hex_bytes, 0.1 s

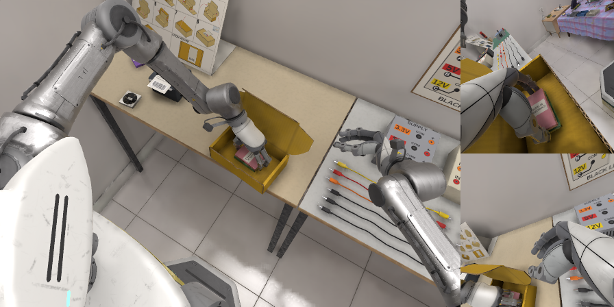R 287 736 441, -77 48 42, 59 31 74, 24, tips 15 31 134, 25 71 135, 7 71 135, -11 43 72. L 45 918 493, 0 100 0, -78 0 62, 87, tips 10 2 134, 26 -101 136, 7 -102 135, -11 -47 60. Base. Camera 1751, -2 88 48, 100 2 0

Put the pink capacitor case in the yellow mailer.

800800800800800800C5680080080080080080080080080080080080080080080080080080012A7FA8198008007E28008007E180080080381C800800800
